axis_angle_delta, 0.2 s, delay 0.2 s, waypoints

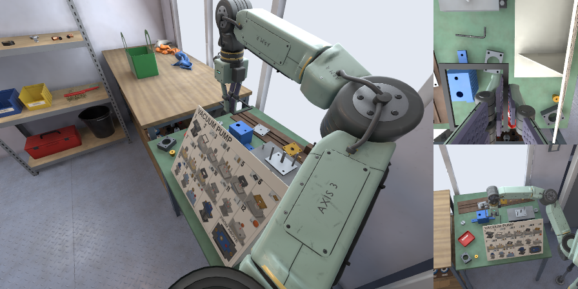R 768 -40 282, 1 0 -100, -52 86 -1, 5. Base. Head 0 42. Camera 239 0 586, 74 0 -67, 0 -100 0

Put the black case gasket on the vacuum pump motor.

position: -4.4 -4.1 0.0; rotation: -0.07 0.86 -0.51 0.9; gripper: 0.0
base: 0.0 0.1 0.0
head: -0.2 0.0
